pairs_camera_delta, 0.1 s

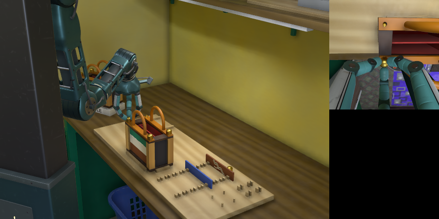R -132 21 1592, 0 92 38, 1 38 -92, 14, tips 0 -15 153, 13 8 153, -13 8 152. Base. Camera 813, -1 -92 -39

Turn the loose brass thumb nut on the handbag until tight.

position x=+0 y=-4 z=-2 rotation rx=-0.1 ry=-14.7 rz=-6.3 grip=-2 thumb thumb_x=+0 thumb_y=+0 thumb_z=+0 index index_x=-1 index_y=-1 index_z=+0 middle middle_x=+1 middle_y=-1 middle_z=+1 | base forward=+0 left=+0 turn_left=+0.0
